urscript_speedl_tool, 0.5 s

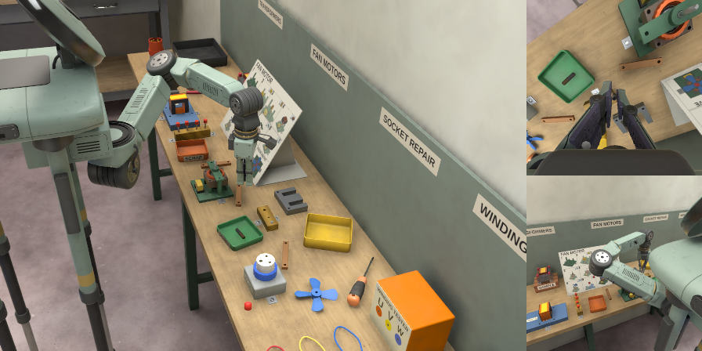R -22 917 1277, 0 100 0, 14 0 99, 7. Base. Camera 1037, 2 58 82, 100 -3 0

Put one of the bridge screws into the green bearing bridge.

speedl(in_tool([0.109, 0.067, -0.016, 0.00, 0.00, -1.91]), a=5)
rq_move(255)
set_base([0.000, 0.000, 0.000])
